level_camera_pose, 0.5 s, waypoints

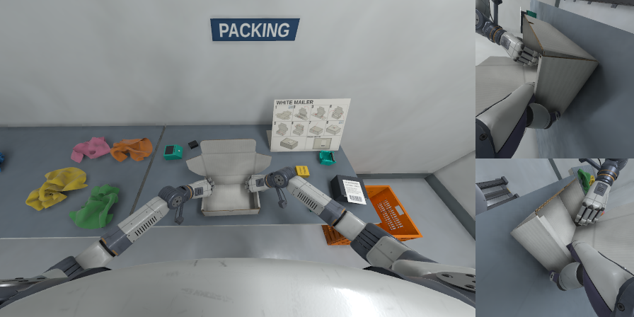R 95 736 361, 8 94 33, -99 10 -5, 10, tips 14 43 122, 20 69 125, 4 68 124, -12 67 121, -28 68 109. L -165 728 363, -10 77 63, -99 -5 -10, 4, tips 14 -45 123, 21 -64 124, 4 -65 124, -12 -65 122, -28 -65 109. Base. Head 0 53. Camera 1557, 0 80 60, 100 0 0
R524684340508594533401510495010t500500500i500500500m500500500r500500500l500500500 L459682341490577563401495490004t500500500i500500500m500500500r500500500l500500500 B500500500 E500500

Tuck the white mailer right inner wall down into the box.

R524684340508594533401511495000t504523489i500488497m500492498r500498500l500499500 L459683341490577563401495491000t501481491i500508498m501506497r500503499 E499500
